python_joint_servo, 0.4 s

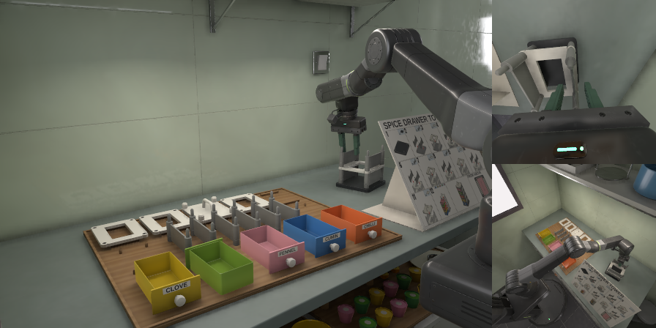R joints 23 74 26 -10 73 59, 737 -392 119, 4 -20 -98, 98 19 0, 40. Torso joints 515. Base. Camera -141 702 410, 78 -57 -24, -59 -80 -3
arm.servo_j([0.394, 1.292, 0.457, -0.177, 1.279, 1.024])
arm.gripper.move(0.040)
torso.move(0.515)
base.move(0.000, 0.000, 0.000)

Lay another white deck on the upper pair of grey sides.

arm.servo_j([0.353, 1.175, 0.496, -0.169, 1.359, 0.993])
